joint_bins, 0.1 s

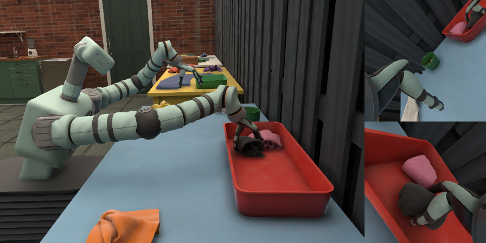R joints 114 40 -67 45 98 -85 52, 797 -146 32, -11 -1 -99, 99 7 -11, 66, tips 13 0 105, 18 79 106, 3 77 106. L joints 98 74 -28 99 112 -114 71, 635 261 192, 9 -1 -100, -98 17 -9, 81, tips 13 10 103, 18 -88 105, 3 -88 105. Torso joints 56. Base. Camera 526 -1113 425, 4 96 -29, 100 -6 -4

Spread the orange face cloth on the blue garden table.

128 128 128 128 128 128 128 221 128 128 128 128 128 128 128 128 128 128 128 128 128 128 128 128 255 128 128 128 128 128 128 128 128 128 128 128 128 128
